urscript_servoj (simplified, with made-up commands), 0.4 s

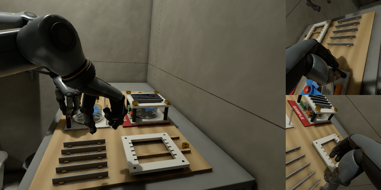R joints 41 62 -37 111 60 -66 25, 618 -195 968, 0 0 -100, 90 43 0, 38, tips 17 20 124, 26 74 125, 6 74 124, -13 40 66. L joints 81 67 -98 128 49 -37 54, 498 37 903, -3 -1 -100, -71 71 1, 7, tips 17 -34 123, 25 -59 125, 6 -57 124, -14 -43 56. Torso joints 634. Base. Camera 602 -574 1171, 27 91 -31, 96 -26 7
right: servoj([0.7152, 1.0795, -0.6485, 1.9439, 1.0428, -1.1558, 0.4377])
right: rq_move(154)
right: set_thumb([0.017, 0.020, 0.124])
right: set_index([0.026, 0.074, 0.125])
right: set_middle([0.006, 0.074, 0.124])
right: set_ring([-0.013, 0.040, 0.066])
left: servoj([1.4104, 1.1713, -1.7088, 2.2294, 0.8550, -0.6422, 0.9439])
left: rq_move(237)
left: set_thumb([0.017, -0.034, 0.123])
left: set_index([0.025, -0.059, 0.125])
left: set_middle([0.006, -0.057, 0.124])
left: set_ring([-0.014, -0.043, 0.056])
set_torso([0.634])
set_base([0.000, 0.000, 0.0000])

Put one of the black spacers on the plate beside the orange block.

right: rq_move(155)
right: set_middle([0.006, 0.074, 0.125])
left: servoj([1.4102, 1.1736, -1.7080, 2.2302, 0.8553, -0.6425, 0.9433])
left: rq_move(216)
left: set_thumb([0.017, -0.030, 0.124])
left: set_index([0.025, -0.065, 0.124])
left: set_middle([0.006, -0.063, 0.124])
left: set_ring([-0.014, -0.042, 0.057])
